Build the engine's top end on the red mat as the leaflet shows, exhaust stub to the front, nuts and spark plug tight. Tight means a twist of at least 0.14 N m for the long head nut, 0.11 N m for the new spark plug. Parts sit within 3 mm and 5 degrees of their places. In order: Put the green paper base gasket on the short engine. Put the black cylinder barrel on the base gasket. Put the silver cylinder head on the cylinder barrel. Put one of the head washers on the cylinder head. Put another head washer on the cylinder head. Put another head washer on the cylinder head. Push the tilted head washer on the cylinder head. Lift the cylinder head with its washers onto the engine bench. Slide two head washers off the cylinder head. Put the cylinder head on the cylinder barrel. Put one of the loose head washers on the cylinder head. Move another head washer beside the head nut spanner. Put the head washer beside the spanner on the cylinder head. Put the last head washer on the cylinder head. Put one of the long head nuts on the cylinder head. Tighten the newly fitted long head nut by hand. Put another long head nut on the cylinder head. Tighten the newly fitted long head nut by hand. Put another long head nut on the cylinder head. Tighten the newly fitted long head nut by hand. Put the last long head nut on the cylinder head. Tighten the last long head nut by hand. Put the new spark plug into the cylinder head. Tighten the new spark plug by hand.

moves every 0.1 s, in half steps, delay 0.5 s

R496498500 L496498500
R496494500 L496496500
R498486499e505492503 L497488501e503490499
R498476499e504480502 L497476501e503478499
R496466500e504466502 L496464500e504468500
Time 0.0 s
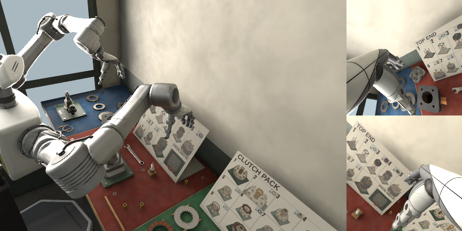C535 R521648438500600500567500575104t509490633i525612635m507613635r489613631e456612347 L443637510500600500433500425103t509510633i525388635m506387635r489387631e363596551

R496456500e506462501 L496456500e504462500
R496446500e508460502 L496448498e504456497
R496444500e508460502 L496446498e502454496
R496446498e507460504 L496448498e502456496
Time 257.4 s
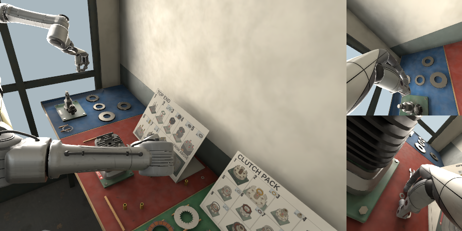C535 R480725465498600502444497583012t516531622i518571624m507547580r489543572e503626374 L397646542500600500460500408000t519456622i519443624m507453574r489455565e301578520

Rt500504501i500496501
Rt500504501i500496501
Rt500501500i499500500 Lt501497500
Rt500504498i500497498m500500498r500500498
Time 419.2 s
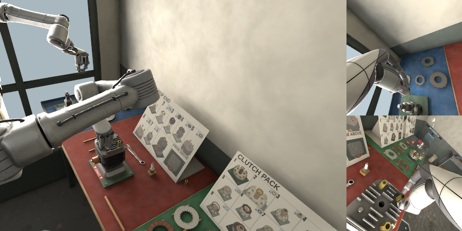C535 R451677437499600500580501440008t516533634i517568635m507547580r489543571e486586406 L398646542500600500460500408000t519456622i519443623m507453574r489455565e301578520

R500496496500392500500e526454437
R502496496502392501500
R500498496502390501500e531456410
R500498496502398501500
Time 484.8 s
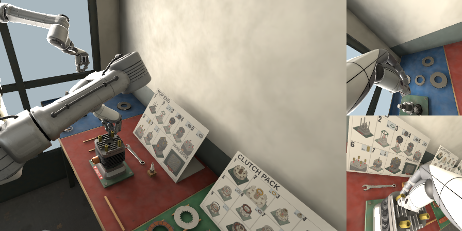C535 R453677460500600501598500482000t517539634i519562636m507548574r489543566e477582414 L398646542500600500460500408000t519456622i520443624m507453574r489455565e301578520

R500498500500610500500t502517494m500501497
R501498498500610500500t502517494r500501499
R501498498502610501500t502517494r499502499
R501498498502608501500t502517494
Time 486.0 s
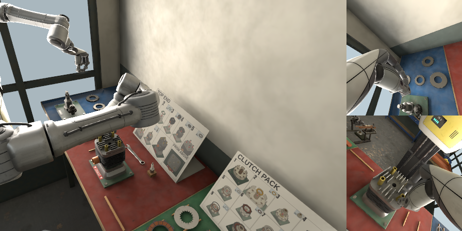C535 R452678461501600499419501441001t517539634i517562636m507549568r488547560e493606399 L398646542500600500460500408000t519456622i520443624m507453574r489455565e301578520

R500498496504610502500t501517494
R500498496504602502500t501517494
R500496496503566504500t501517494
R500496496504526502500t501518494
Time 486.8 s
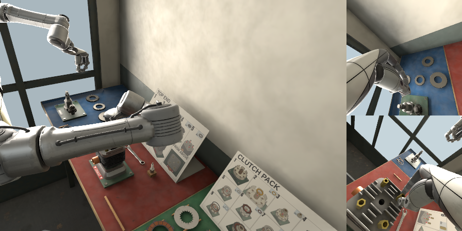C535 R453678461500600499436501577001t517538634i517562636m507549568r488547560e503588374 L398646542500600500460500408000t519456622i520443624m507453574r489455565e301578520

Rt500504499i501495499
R497498496500494500500t500499500i500501500
R497498496500474500500
R499500497500452500500i500501500
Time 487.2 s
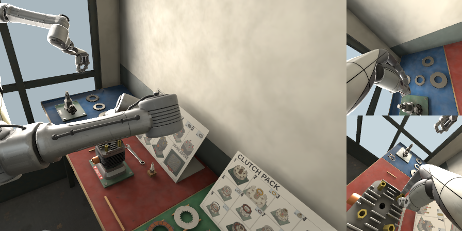C535 R453678461499600500441500581001t517539634i517562636m507549568r488547560e503587374 L398646542500600500460500408000t519456622i520443624m507453574r489455565e301578520

R501500498500424500500t500500499i500501500
R501500498500404500500t500498500i500503500
R498500499500394500500t499495500i499504499m500499503r500499503
R496498498498392499500t499496500m500499505r501497507
R496498498498390499500t500498500m500499508r501497507
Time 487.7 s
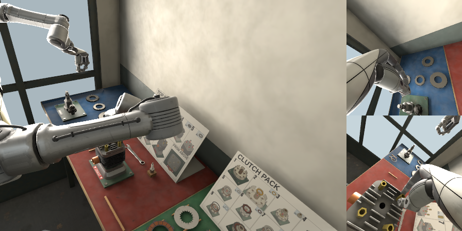C535 R453677461500600500435500576004t516536635i517564636m507549568r488547560e504591373 L398646542500600500460500408000t519456622i520443624m507453574r489455565e301578520

R496498498498390499500m500500505r500498507
R497498496499392497500t500501500i500499500m500501504e442490598
R497498496499392497500m500500502r500500503
R499498497499390497500m500500502
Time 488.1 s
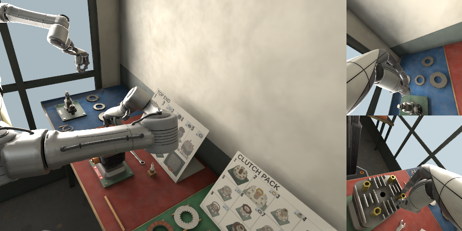C535 R453678461500600500403500523007t516535634i517567636m507549568r488547561e503606380 L398646542500600500460500408000t519456622i520443624m507453574r489455565e301578520

R499498497497390496500m500500502
R499498497498392495500m500500502
R498498495500392496500m500500502e445448553
R500498496500390496500m500500502e448434543
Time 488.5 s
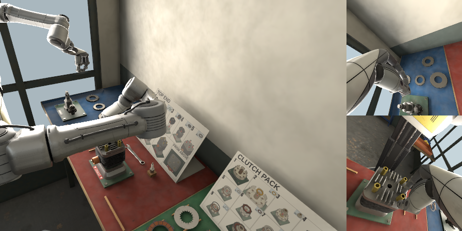C535 R453678461499600501420500440009t516533634i516569635m507548576r489543570e491606402 L398646542500600500460500408000t519456622i520443624m507453574r489455565e301577520

R502496496500390496500
R502496496501392498500
R502498496501392498500m500499501
R502498496501390498500e485444499
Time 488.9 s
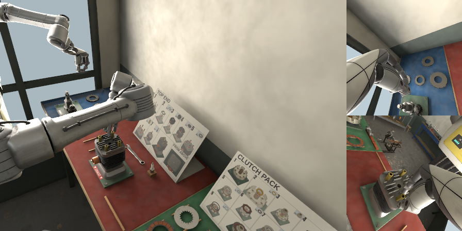C535 R452678461499600500485500401008t516533634i516568635m507548578r489544571e481599414 L398646542500600500460500408000t519456622i520443624m507453574r489455565e301577520

R502498496501390498500
R500496496501392498500
R500496496501392498500e525466466 Lt500497500
R502496496501392498500
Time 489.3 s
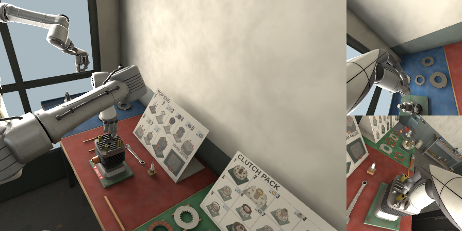C535 R452678460499600500559501419008t516533634i516568635m507548580r489544571e475588417 L397646542500600500460500408000t519456622i520443624m507453574r489455565e301578520

R502498496502392501500
R501498498502394501500
R500498496502394501500 Lt500498499
R499498497502392501500e543474426
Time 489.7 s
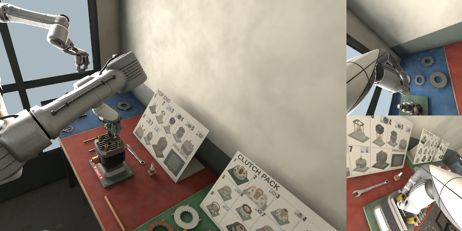C535 R453678460500600500599500485008t516533634i516568635m507547580r489544571e476578413 L397646542500600500460500408000t519456622i520443624m507453574r489455565e301578520

R500498496502398501500
R502496496502436501500
R500496496501476503500
hold
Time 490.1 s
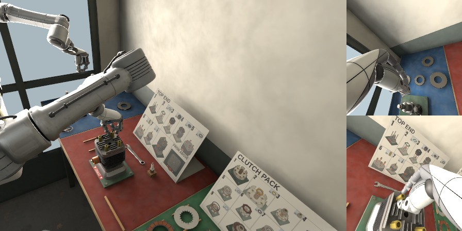C535 R453678460500600500586500551008t516533634i516568635m507547580r489544571e482573404 L398646542500600500460500408000t519455623i520442624m507453574r489455565e301578520

hold
R501498498t500502500i500498500
R502498496502502501500t501505500i501495500
hold
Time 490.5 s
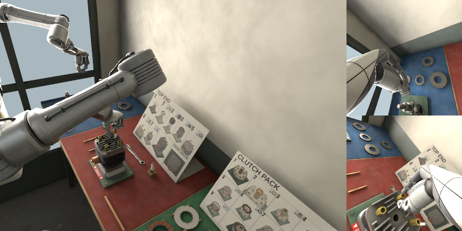C535 R453678460501600500535500594008t516533634i516568635m507547580r489544571e489568391 L398646542500600500460500408000t519455622i520442624m507453574r489455565e301578520

R499500497500506500500t501505500i501495500
R499498497500526500500t501502500i499500500
R499498497500550500500t500506498i500494498m500500499
R496500498500576500500t501512496i502488496m500500497r500500497e473520556
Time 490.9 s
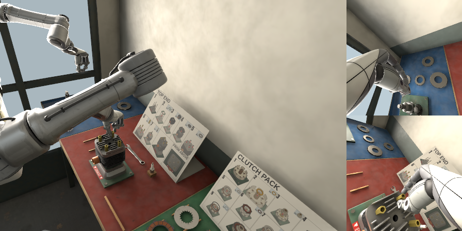C535 R453678460500600500535500594006t516534634i516567635m507547580r489544571e490568391 L397646542500600500460500408000t519455622i520442624m507453574r489455565e301578520

R496500498500596500500t501517494i503483494m500500496
R496498498499606497500t502516494i503484494r500500497
R496500498499608497500t502517494i503484494m500500497r500500497
R498500499499610497500t501517494m500500497r500500497
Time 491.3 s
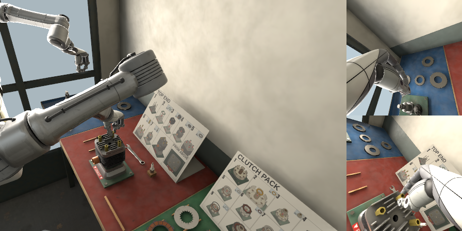C535 R453677460500600500547500588002t516537635i517564636m507547580r489544571e489570393 L398646542500600500460500408000t519455622i520442624m507453574r489455565e301578520

R498498499499610497500t501517494i502484494m500500497r500500497e462542555 Lt500499499
R498498499500610500500t502517494m500500497r500501497
R498500499500608500500t502517494m500500497r500501497
R500500500500608500500t502517494m500500497r500501497
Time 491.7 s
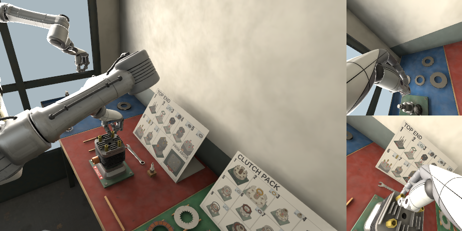C535 R453678460500600500592500539000t517538634i518562635m507547577r489544568e481576407 L398646542500600500460500408000t519455622i520442624m507453574r489455565e301578520

R500498500500608500500t502517494m500500497r500501498
R500498500500610500500t502517494m500500497r500501498
R500500500500610500500t502517494m500501498r500501499 Lt500498499
R501500498500610500500t502517494m500501498r500501499e516536490
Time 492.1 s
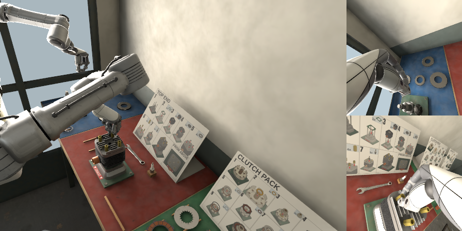C535 R453678460500600501593500463000t517538634i517562635m507547573r489544564e476585415 L397646542500600500460500408000t519456622i520442624m507453574r489455565e301578520

R501498498500608500500t502517494e520520483
R503498499502608501500t502517494
R504498497502610501500t501517494
R504500497502610501500t501517495
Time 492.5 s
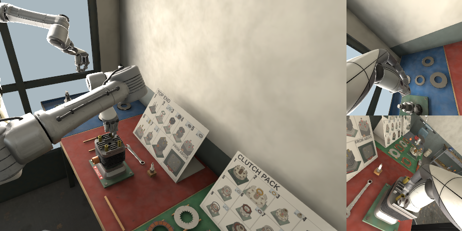C535 R452678460501600500540499408000t517539634i517562635m507547569r489546561e477596416 L398646542500600500460500408000t519456622i520443624m507453574r489455565e301578520

R502500496502610501500t501517495
R502498496502610501500t501517494e554510427
R502498496502610501500t501517494
R502500496502610501500t501517494
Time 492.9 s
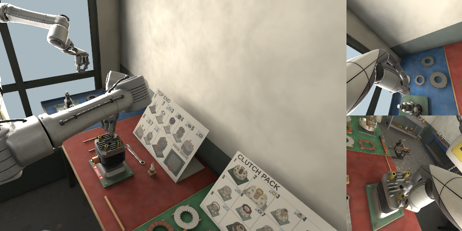C535 R452678461501600499465500406000t517539634i517563635m507548568r489546560e484600410 L397646542500600500460500408000t519456622i520443624m507453574r489455565e301578520

R503500495502610501500t501517494
R503500495504610502500t501517494
R501500494504610502500t501517494
R501500494504610502500t501517494
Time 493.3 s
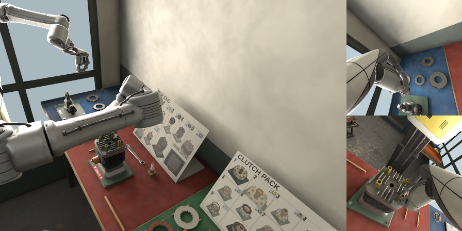C535 R452678461501600499414500450001t517538634i517562635m507548568r489546560e493602400 L398646542500600500460500408000t519456622i520443624m507453574r489455565e301578520

R500498496502602501500t501517494
R500498496504566502500t501516494
R498498495t501516494
R500498496502506501500t501517494
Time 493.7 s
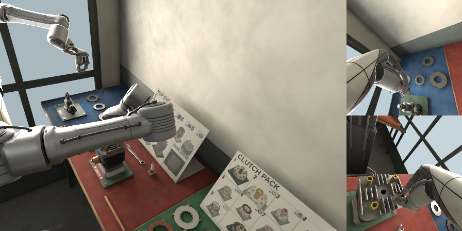C535 R453678461501600498403501525000t517539634i517562635m507548568r489546560e502599382 L398646542500600500460500408000t519456622i520443624m507453574r489455565e301579520

Rt501517494 Lt500498500
Rt501516494
Rt500512496i502487496
R497498496501498498500t500504499i501496499
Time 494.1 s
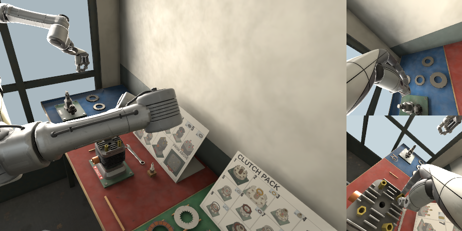C535 R453678461500600500440500580001t517539634i517562635m507548568r489546560e502584375 L397646542500600500460500408000t519456622i520443624m507453574r489455565e301579520

R497498496501494498500t500499500i500501500
R497500496500474500500
R499500497500452500500
R501500498500424500500t500500499i500501500
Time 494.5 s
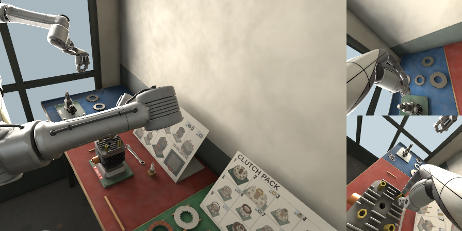C535 R453678461499600500441500581000t517539634i517563635m507548568r489546560e502583375 L398646542500600500460500408000t519456622i520443624m507453574r489455565e301579520

R501498498500404500500t500498500i500503500
R498500499499394502500t499496500i499503499
R496498498499392502500i499502499
R496498498498390499500t500499500
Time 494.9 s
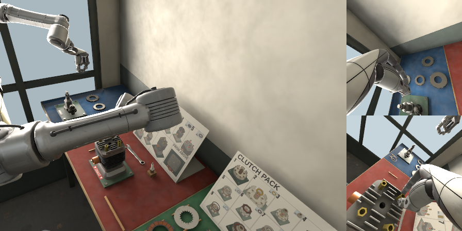C535 R453678460500600500431500573003t516537634i517564636m507548568r489546560e503590374 L397646542500600500460500408000t519456622i520442624m507453574r489455565e301579520

R496498498499390497500m500499505r500498505
R496498498499392497500m500499504e440496597
R497498496499392497500t500499500i500499500m499499508r500499506
R499498497497390496500t500499500m499500505r500499506 Lt500497499
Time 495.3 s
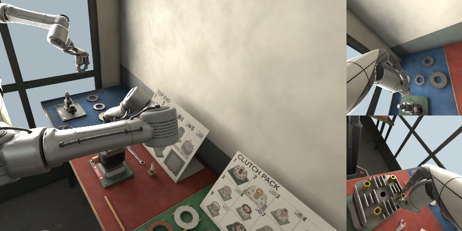C535 R453678461500600500401500513007t516534634i517567635m507548568r489546560e501603385 L398646542500600500460500408000t519456622i520442624m507453574r489455565e301579520

R499500497497390496500r500499506
R499498497499392497500m500500502
R497498496499390497500m500500502e447462549
R498498495500390496500m500500502
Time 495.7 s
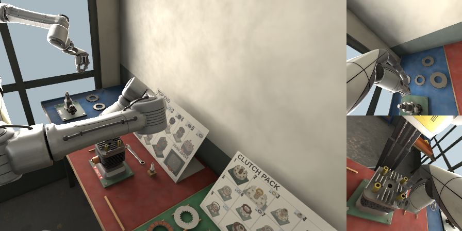C535 R453678461499600501420500440008t516534634i516569635m507547571r489544565e490603403 L398646542500600500460500408000t519456622i520442624m507453574r489455565e301578520

R500496496500390496500m500500502
R502498496499390497500m500500503
R502498496499390497500 Lt500498499
R499498497501392498500m500501502
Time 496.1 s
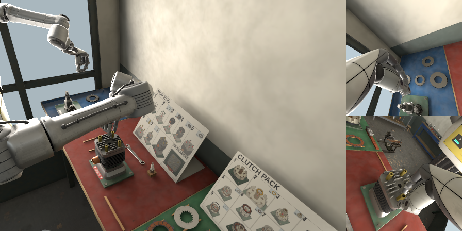C535 R453678461499600500476500403008t516533634i517568635m507547576r489543571e482600412 L398646542500600500460500408000t519455622i520442624m507453574r489455565e301578520

R499496497501392498500
R500496496501392498500e503448481
R502496496501390498500
R502498496502390501500
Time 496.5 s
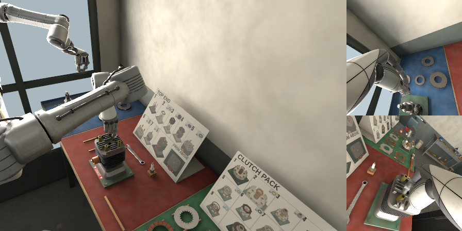C535 R452678460500600500551500414008t516533634i517568635m507546579r489543571e476591417 L397646542500600500460500408000t519455622i520442624m507453574r489455565e301578520

R501498498502392501500
R500498496502394501500e534462443
R500496496500392500500
R500496496500392500500
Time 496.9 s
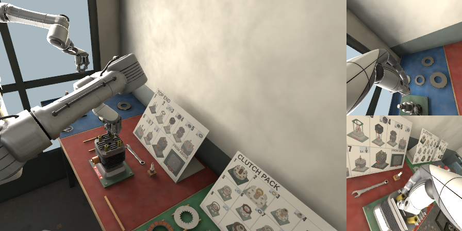C535 R453678460500600500597500475008t516533634i517568635m507547580r489543571e475580415 L398646542500600500460500408000t519455622i520442624m507453574r489455565e301578520

R499498497501398503500
R500498496503434504500
hold
hold
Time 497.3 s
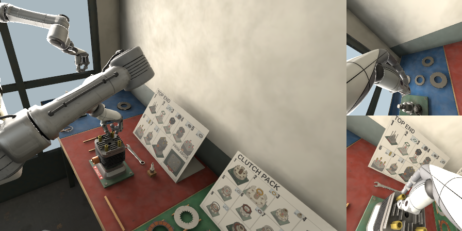C535 R453678460500600500586500550008t516533634i517568635m507547580r489543571e481572405 L398646542500600500460500408000t519455622i520442624m507453574r489455565e301578520

hold
R499498497500500500500
hold
Rt500503500i500498500
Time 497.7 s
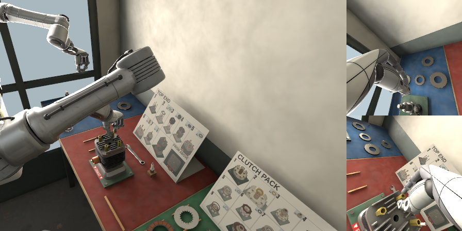C535 R453678460501600500535500594008t516533634i517568635m507547580r489543571e489567392 L398646542500600500460500408000t519455622i520442624m507453574r489455565e301578520

R499500497500502500500t500504500i500497500
Ri500496500
R499498497500502500500t501504500i501496500
R499498497500514500500t501504500i501496500e494502511 Lt500499499
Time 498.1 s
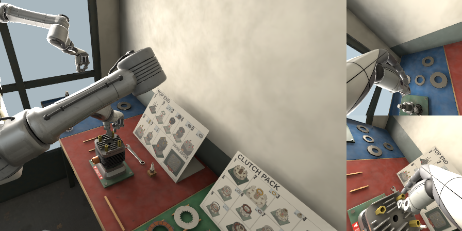C535 R453678460500600500535500594008t516533634i517568635m507547580r489543571e489567392 L397646542500600500460500408000t519455622i520442624m507453574r489455565e301578520

R497498496502536501500t500500499i500499500
R497498496500564500500t500506498i500494498m500500498r500500499e476516546
R499500497500590500500t501512496i502488496m500500496r500500497
R499500497499606497500t502516495i503484494
